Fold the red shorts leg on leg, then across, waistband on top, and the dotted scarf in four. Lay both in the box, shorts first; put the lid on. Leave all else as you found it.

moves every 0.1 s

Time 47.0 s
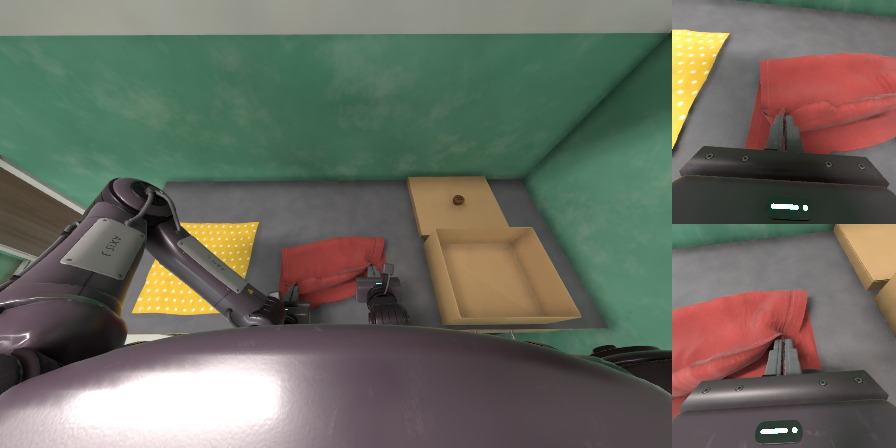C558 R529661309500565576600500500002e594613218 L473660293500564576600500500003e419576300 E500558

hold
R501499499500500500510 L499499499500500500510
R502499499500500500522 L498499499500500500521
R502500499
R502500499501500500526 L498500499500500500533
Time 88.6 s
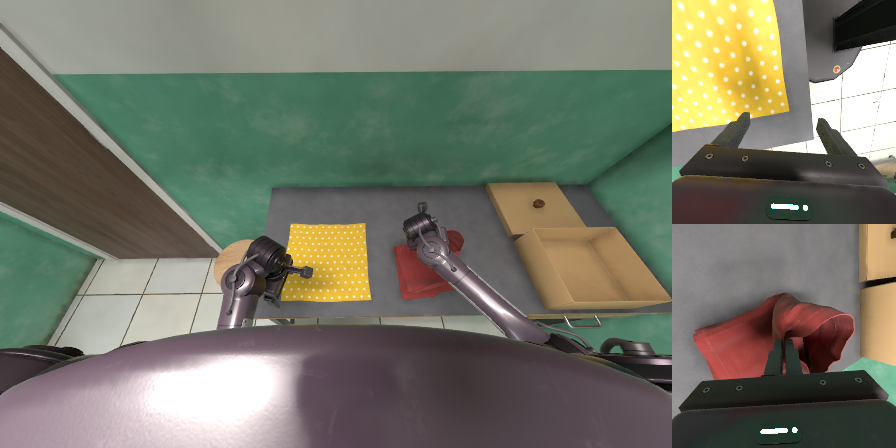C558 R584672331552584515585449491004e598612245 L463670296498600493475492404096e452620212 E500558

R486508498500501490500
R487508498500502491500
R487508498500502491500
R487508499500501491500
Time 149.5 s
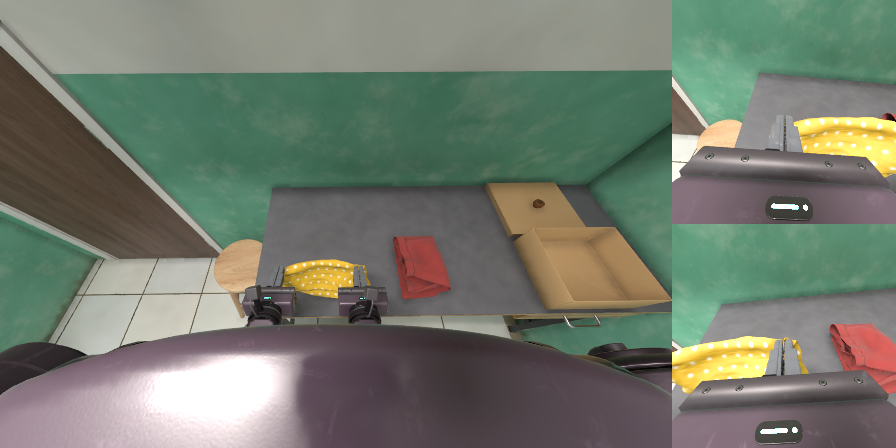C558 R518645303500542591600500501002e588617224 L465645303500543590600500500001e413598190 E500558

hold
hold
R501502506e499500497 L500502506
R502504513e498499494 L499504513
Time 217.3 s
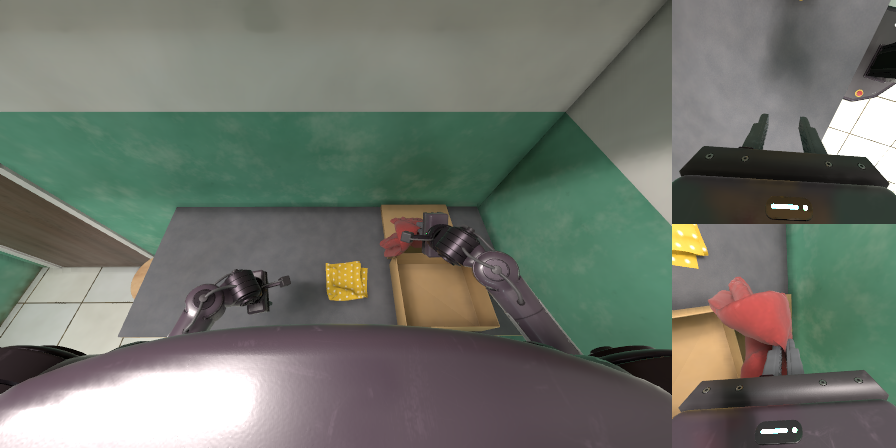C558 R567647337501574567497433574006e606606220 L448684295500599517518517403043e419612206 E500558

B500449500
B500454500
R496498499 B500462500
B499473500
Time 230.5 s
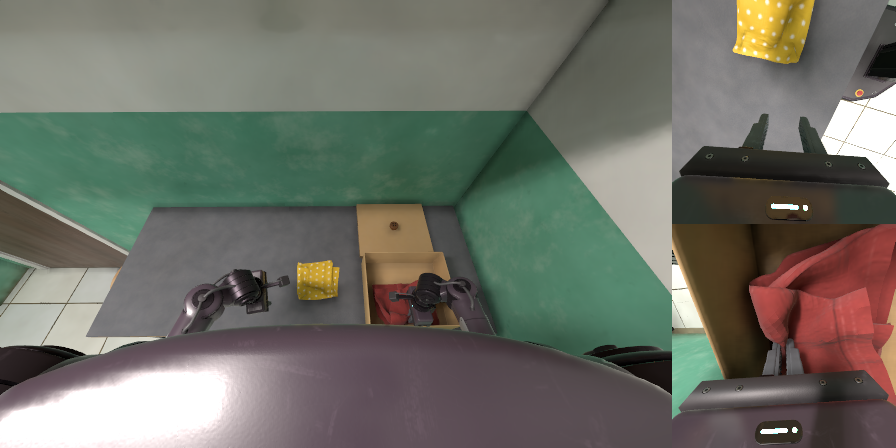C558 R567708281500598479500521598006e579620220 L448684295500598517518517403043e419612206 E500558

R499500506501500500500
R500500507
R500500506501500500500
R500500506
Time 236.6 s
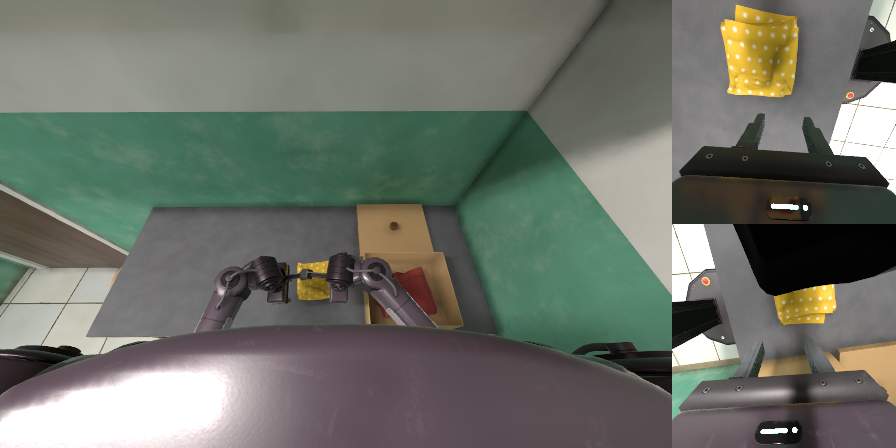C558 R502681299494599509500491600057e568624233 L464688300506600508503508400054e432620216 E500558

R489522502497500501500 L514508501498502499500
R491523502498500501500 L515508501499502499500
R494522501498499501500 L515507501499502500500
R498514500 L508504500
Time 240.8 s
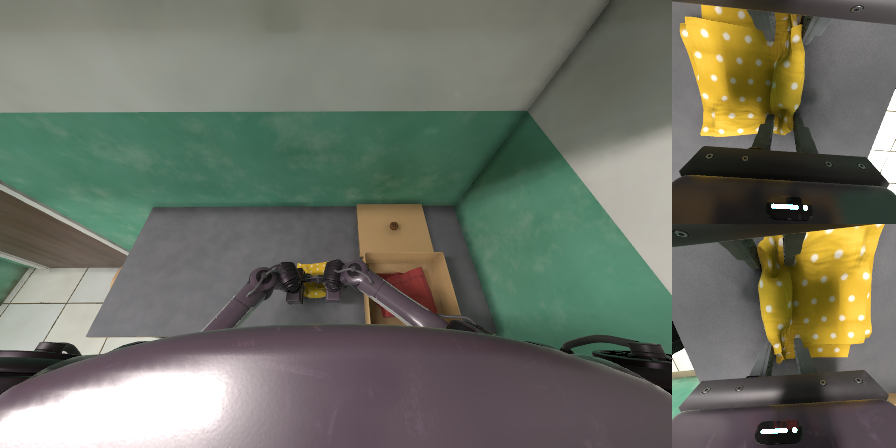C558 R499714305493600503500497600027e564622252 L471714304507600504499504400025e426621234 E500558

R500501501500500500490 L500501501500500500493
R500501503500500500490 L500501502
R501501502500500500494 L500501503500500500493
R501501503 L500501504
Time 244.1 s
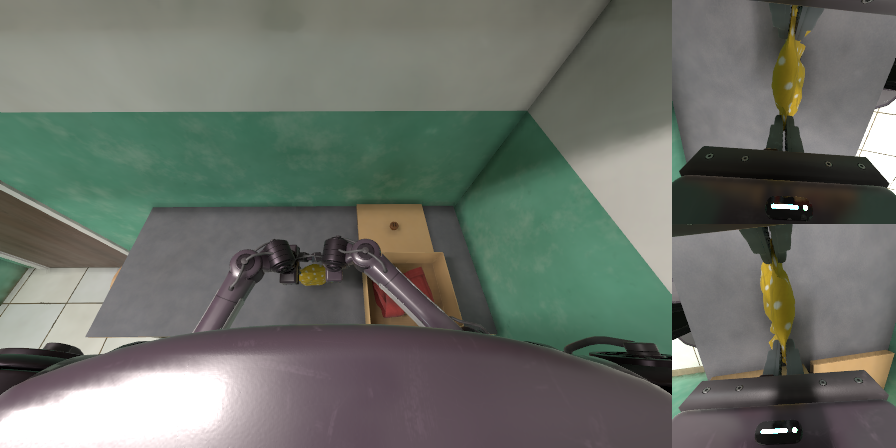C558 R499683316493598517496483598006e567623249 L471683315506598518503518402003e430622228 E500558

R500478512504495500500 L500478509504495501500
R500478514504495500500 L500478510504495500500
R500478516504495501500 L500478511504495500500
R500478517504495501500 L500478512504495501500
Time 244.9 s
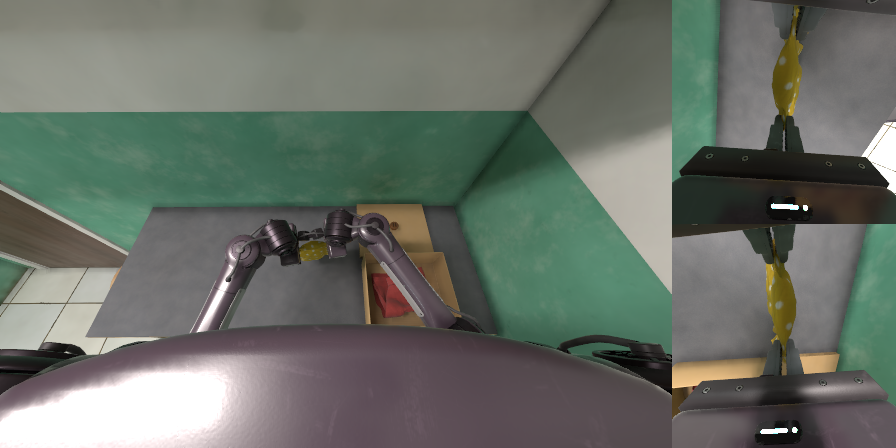C558 R498664332487595528481470593006e562622254 L471664326501595531518530407003e433623232 E500558

R501484519503495500500 L501484513504495500500
R500485519503495501500 L500485513503494501500
R500486519503495501500 L500486514503494501500
R500486519503495501500 L501487515503495501500
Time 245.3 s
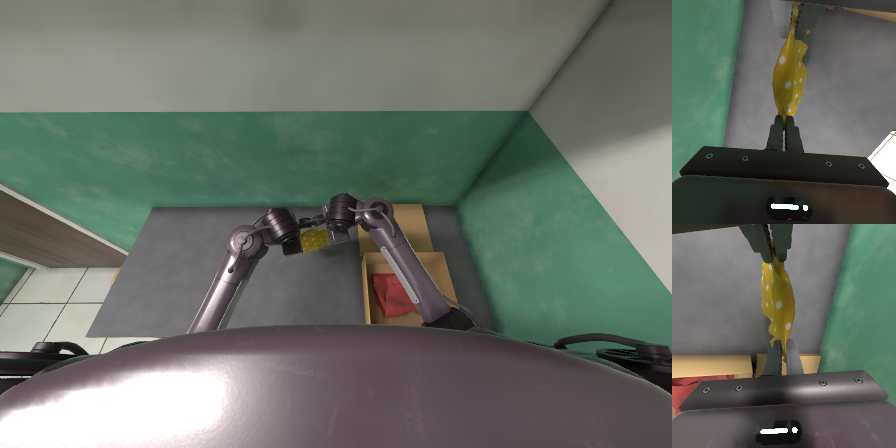C558 R498657341483594531474465590006e558620258 L471657333497593536526535410003e433623237 E500558

R500487519503495501500 L502487515503495501500
R501488520503495501500 L502487515503495501500
R500489521503494501495 L502488516503495501500
R500489522503495501500 L502490516503494501500
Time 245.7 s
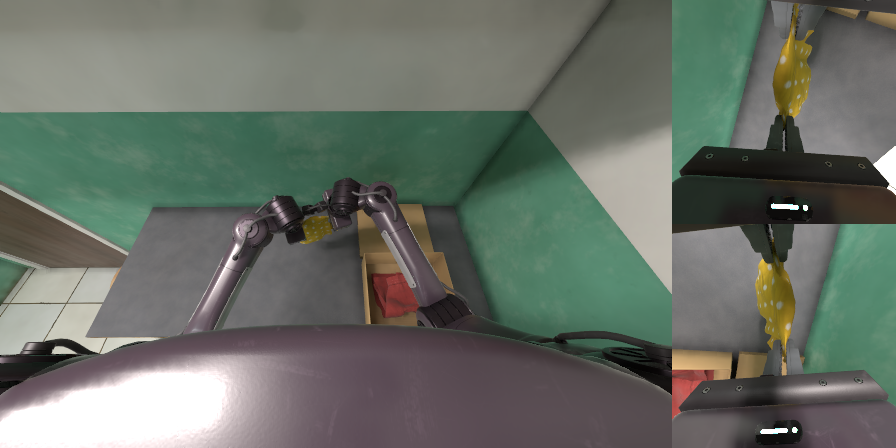C558 R498652350479592534468461586006e557618265 L471652340493592539532539414003e432622245 E500558

R501490522502495501500 L502490517503494501500
R501491520502495501500 L502491516502495501500
R500494512502497500500 L502494509
L501498502501499500500
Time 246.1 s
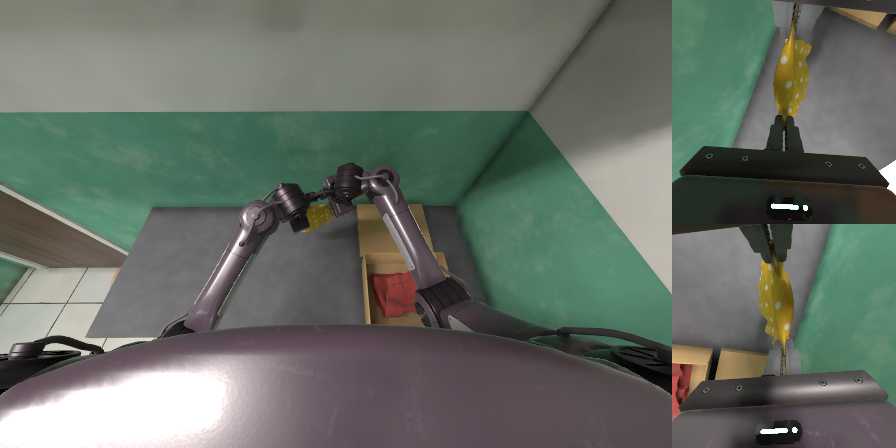C558 R498649358476591535462459583004e556615271 L472649346489591541537542417003e432621251 E500558

hold
hold
R501499499
hold
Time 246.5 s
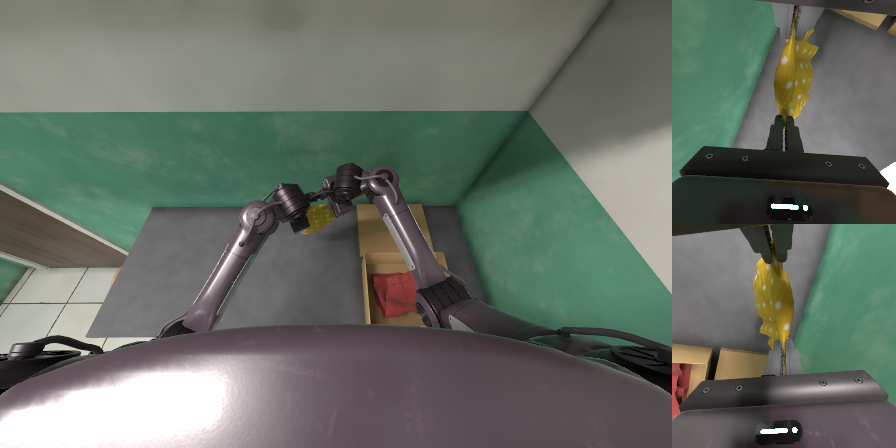C558 R498649358477591535462458583004e556615271 L472649346489590541538542418003e432621252 E500558

hold
L501499499
hold
hold
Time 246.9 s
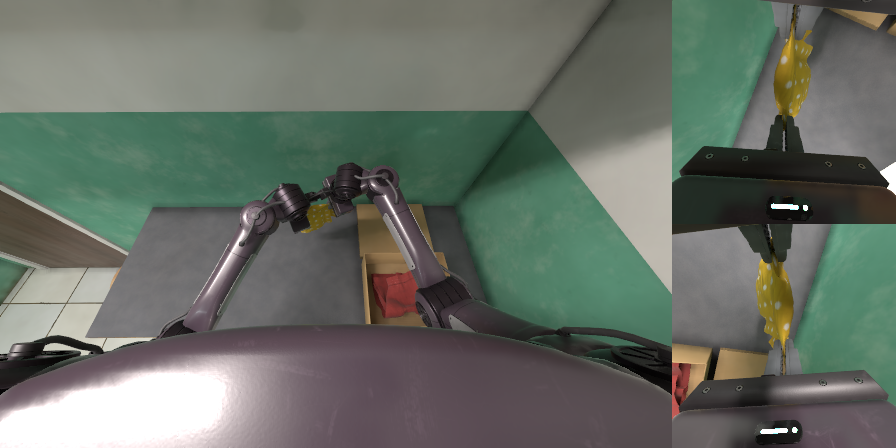C558 R498649358477591535462458583004e556615271 L472649346489590541538542418003e432621251 E500558

hold
R501499498
L500499498
hold
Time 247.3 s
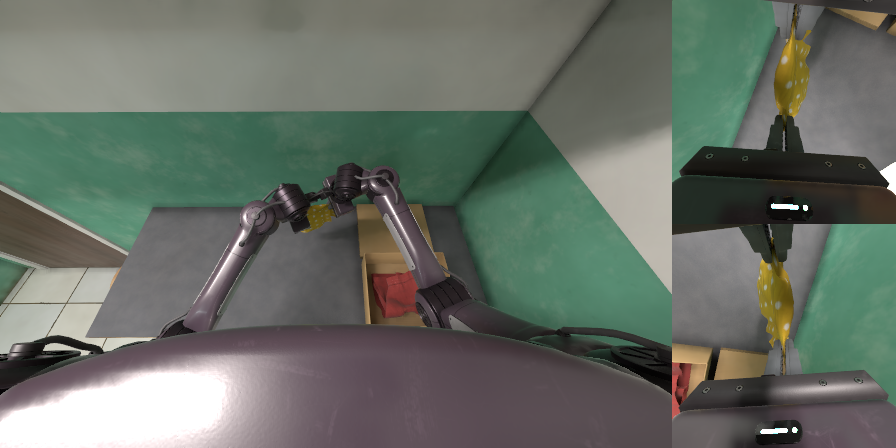C558 R498649358477591535462458583004e556615271 L472649346489590541538542418003e432621251 E500558

hold
hold
hold
hold
hold
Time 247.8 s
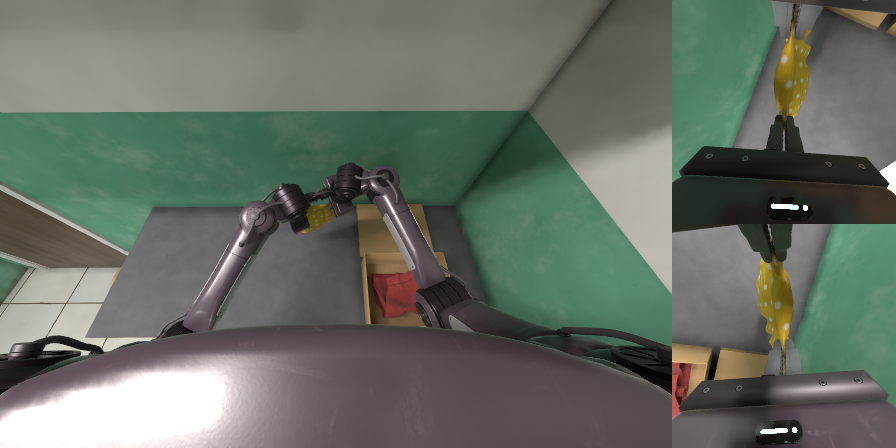C558 R498649358477591535462458583004e556615271 L472649346489590541538542418003e432621251 E500558

B500499496
B501494485
B503488469
B504483454
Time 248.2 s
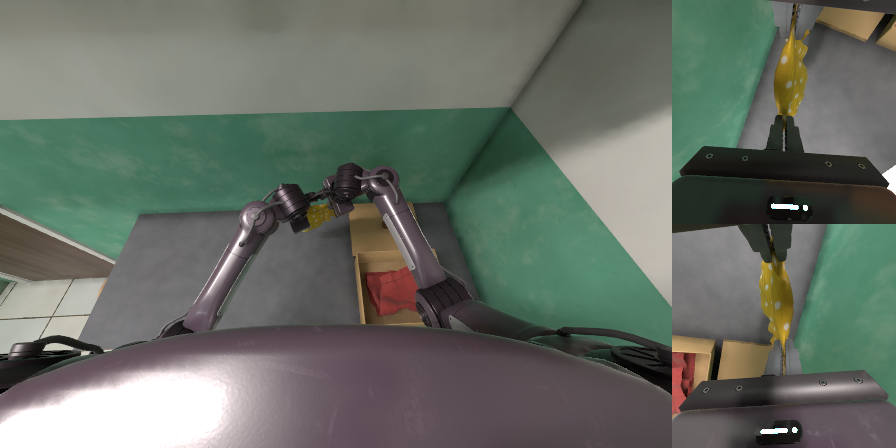C558 R499649358477591535462458583004e556615272 L473649346490590542538542418003e432621250 E500558

B505479443
B506476436
B506475432
B505475433
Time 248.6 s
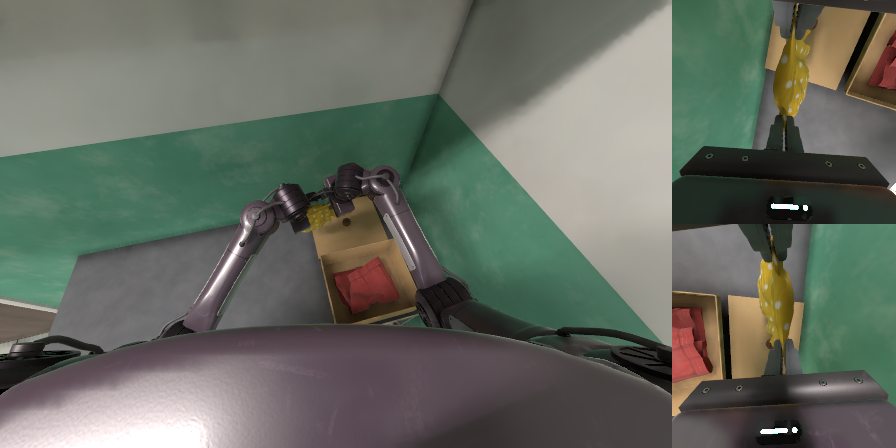C558 R498649358477591535462459583004e556615270 L472649346489590541538542417003e431621251 E500558

B504477438
L499499497 B504480447
B503485459
B502491474
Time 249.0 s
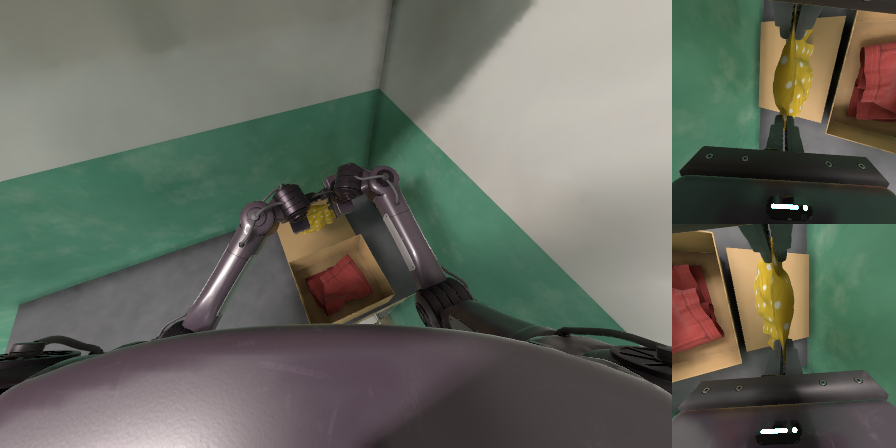C558 R497649358476591535462458583004e554615271 L472649346489590541538542418003e429621250 E500558

B501497489
hold
hold
hold
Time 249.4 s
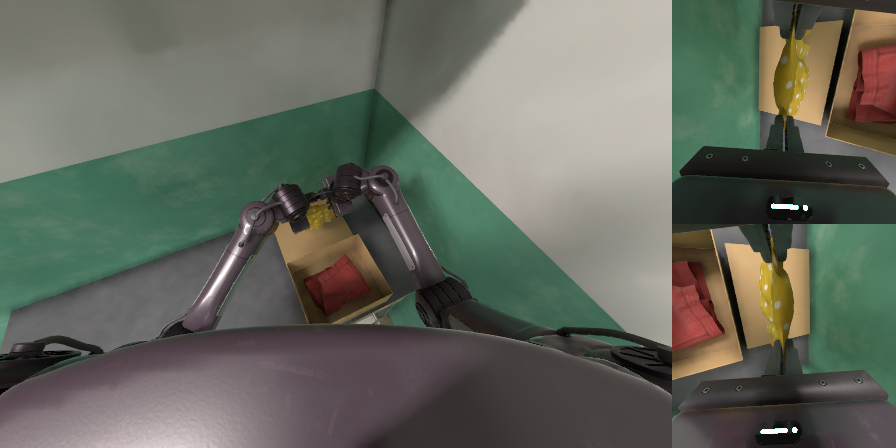C558 R498649358477591535462458583004e557615271 L472649346489590541538542418003e432621251 E500558

hold
hold
hold
hold
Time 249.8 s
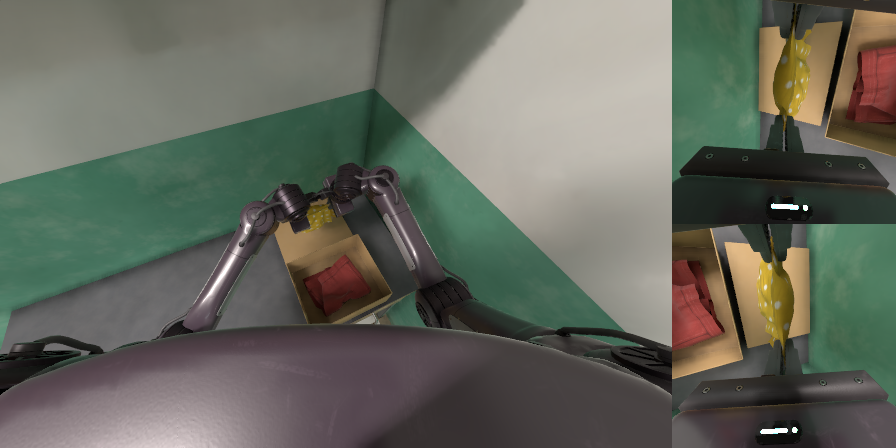C558 R498649358477591535462458583004e556615271 L472649346489590541538542418003e431621251 E500558

hold
hold
R501506498 L501506498
R502513498 L502514498
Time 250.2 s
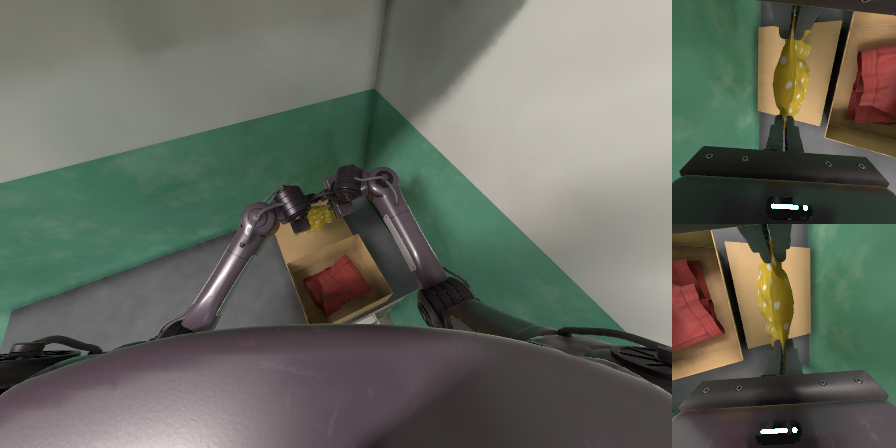C558 R498650358477591535462458583004e557615271 L473650346489590541538542418003e431621252 E500558

R503516497 L502516498
R503515496 L502515497
R502515495 L502514496
R503514494 L502514495
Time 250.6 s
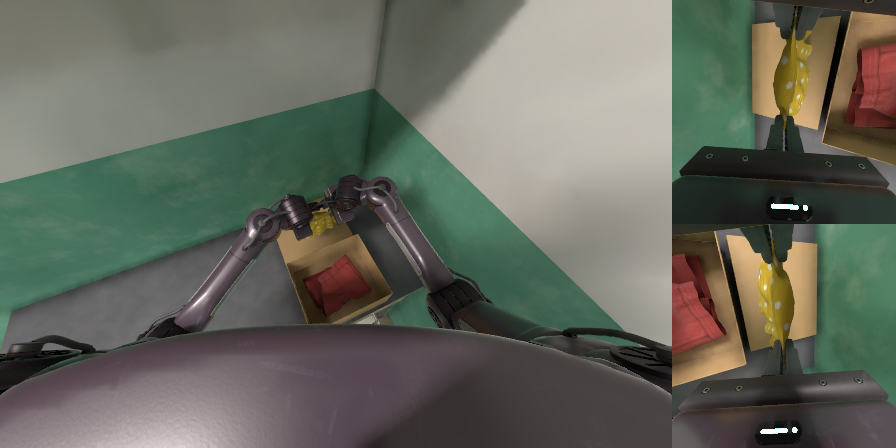C558 R499657357477591535462459583004e562615270 L473657345489590541538542418003e426619252 E500558

R503513493501500501500 L503514494
R504513492 L504514492500501500500
R505513490 L504513490
R506513487 L506513487
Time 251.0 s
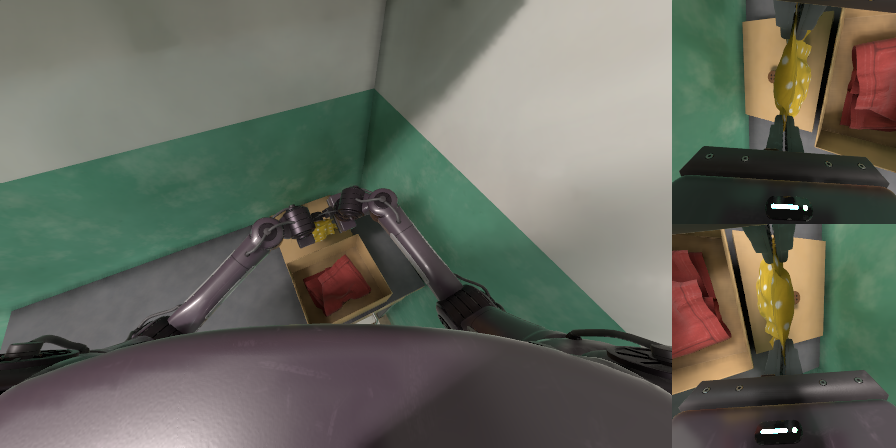C558 R501664353476590535462458582004e567616267 L475664342489590541537542417003e422618252 E500558

R508512483 L507513483
R509512480 L509512480
R509512479 L509512479
R509512481 L508512480
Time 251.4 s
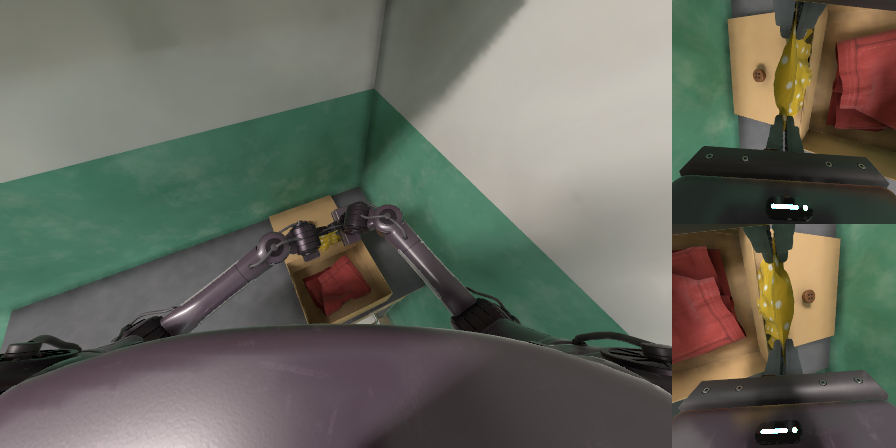C558 R504670345476590536462458582004e574618261 L478670334489590541537542417003e417616252 E500558

R507512484 L508512484
R506513486 L507512486499500500500
R506513487 L506512487
R506512487499500500500 L505513487
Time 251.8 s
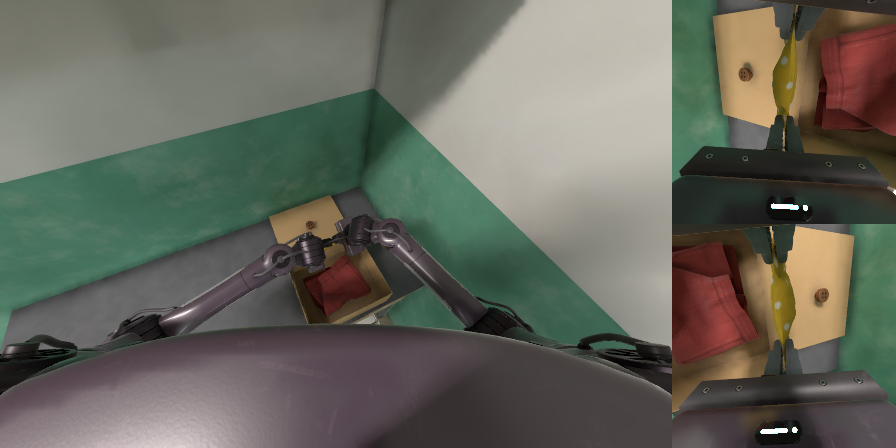C558 R507676339476590535462458583004e579618256 L481676328489591541537542417003e415615253 E500558

R506512487 L505512488
R505512488 L505512488
R505511489500501499500 L505511489499500499500
R504511489 L504512489
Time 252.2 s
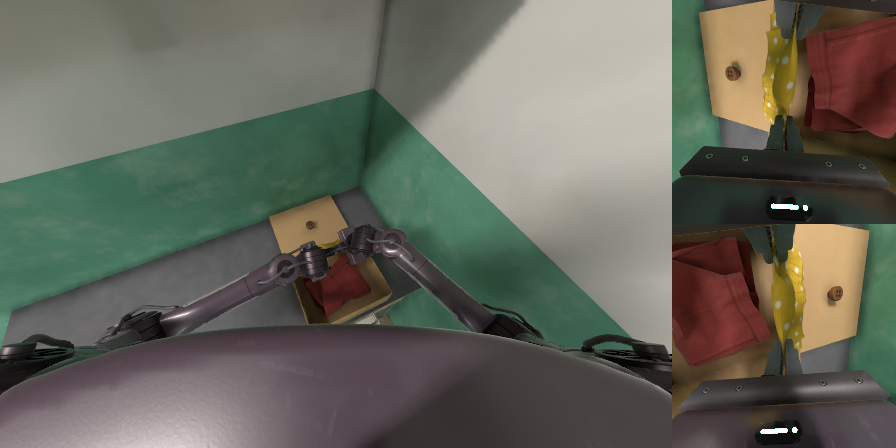C558 R509681335477591535463459583004e582618254 L483681323490591540538540417003e414614255 E500558

R504511489499500500500 L505511489
R504511490 L504511490499500500500
R504511490499500499500 L504511490
R505511490499500499500 L504510490499500499500
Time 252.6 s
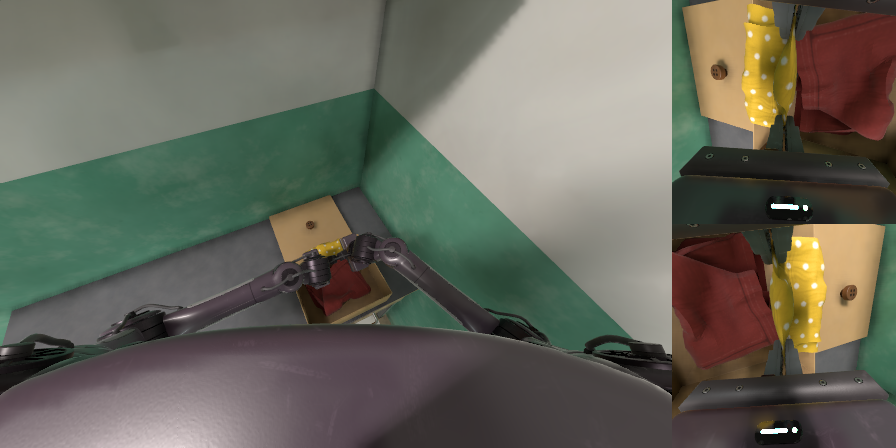C558 R510686331477592533462460584004e584618252 L485686319490592539538539416003e414614255 E500558

R505510491 L504510491
R504510491499500500500 L504510491499500500500
R503510492 L504510491499500500500
R503509493499500499500 L503509492
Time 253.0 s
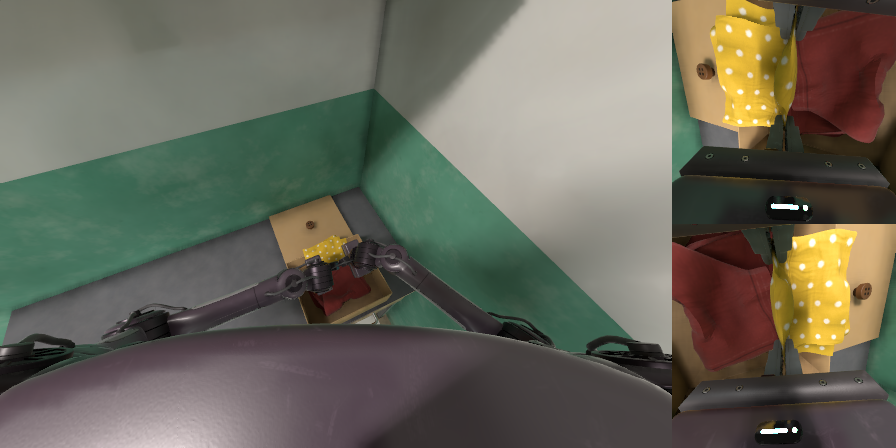C558 R512691327478592532462462584004e586617250 L487691316491592537538538416003e415614256 E500558

R502505495 L501505495
hold
hold
L500500499
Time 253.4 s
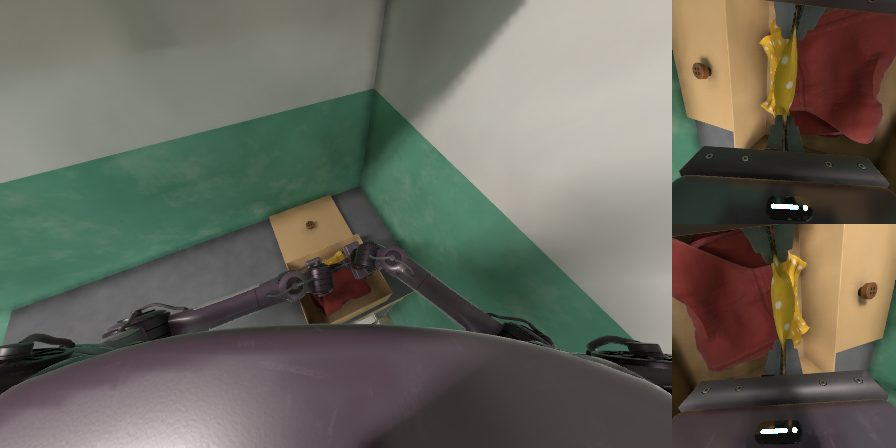C558 R513692326478593531462463584004e586617250 L487692315491592537538538416003e415614256 E500558

hold
hold
hold
R499499500
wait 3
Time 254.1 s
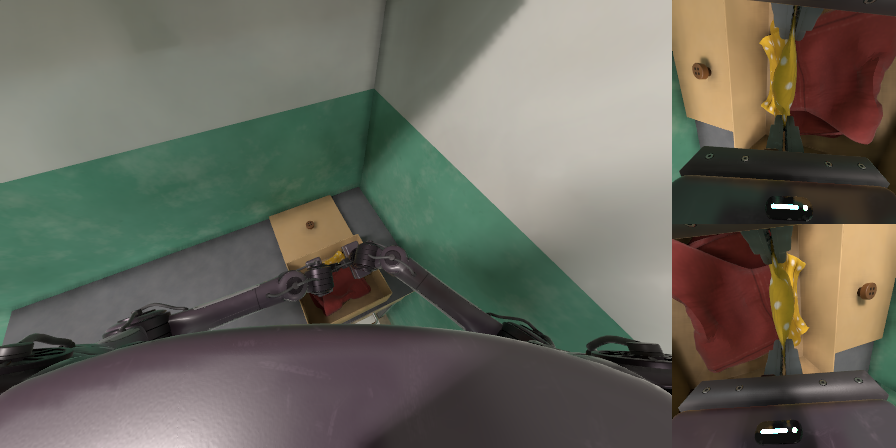C558 R513692327478593531462463584004e586617250 L487692315491592537538538416003e415614256 E500558

R502500495 L501500496499500499500
R504500491499500500500 L503500492498500499500
R505500489498500499500 L504500490
R505500490498500499500 L504500489499500500500
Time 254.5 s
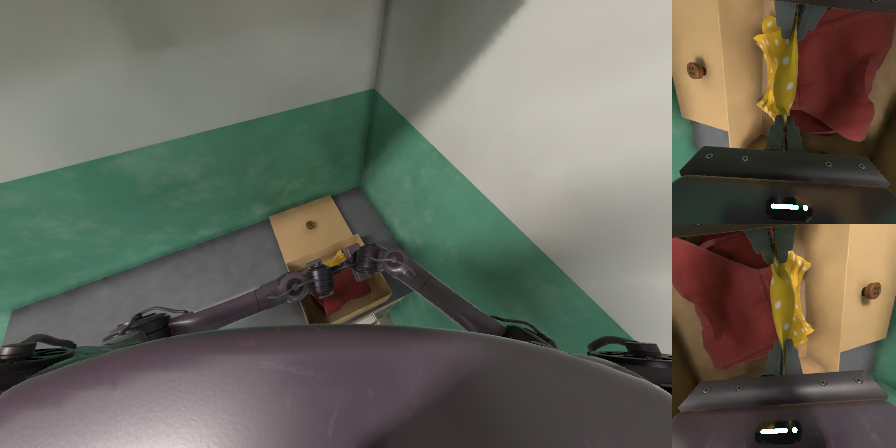C558 R514692324479593530462464585004e587617248 L488693313492593535539536415003e415615254 E500558

R504501491498500499500 L504501490498500499500
R504501491 L504501490498500499500
R504501490499500499500 L503501490
R504501490498500499500 L503501490499500500500
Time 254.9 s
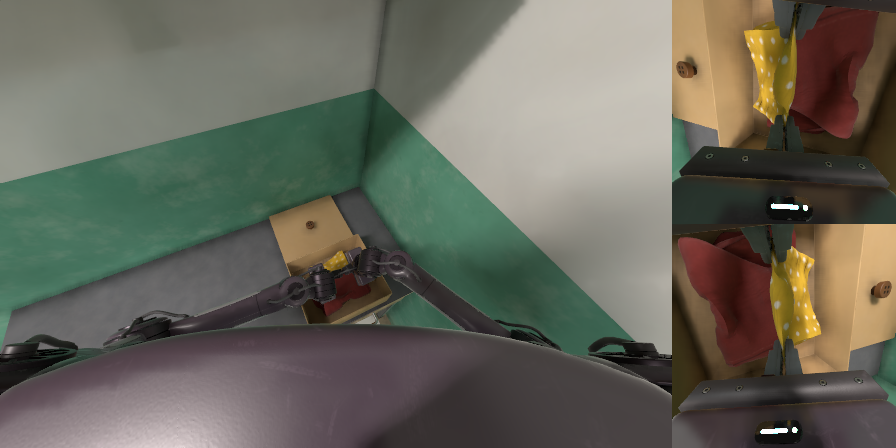C558 R516693320480594528461466586004e589617246 L490693308493594533539533414003e416615253 E500558

R504502491 L504501491498500499500
R504502491498500499500 L504501491498500499500
R504502491 L504502491498501499500
R503501491498501499500 L503502491498500499500
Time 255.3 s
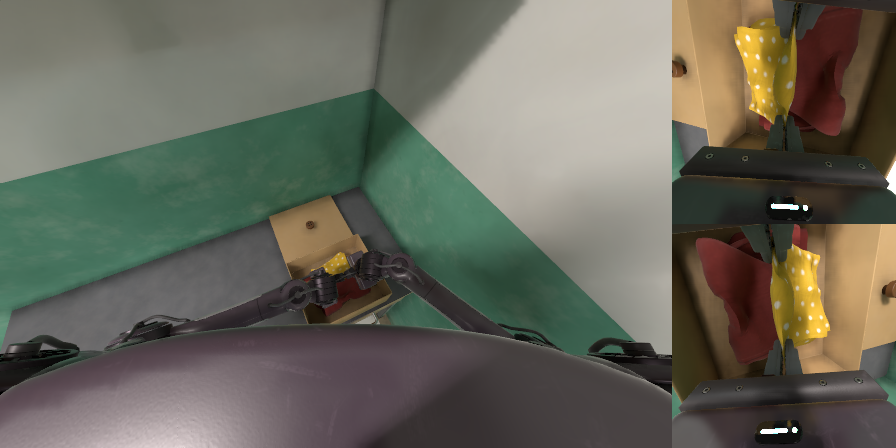C558 R517694316481595525461469587004e589617245 L492694305494595530539530413003e417616251 E500558

R503502491498500499500 L503503491498500499500
R503503492498500499500 L503503491498500499500
R504503492498500499500 L503503492498500499500
R503503491498500499500e498502494 L503503492498500499500
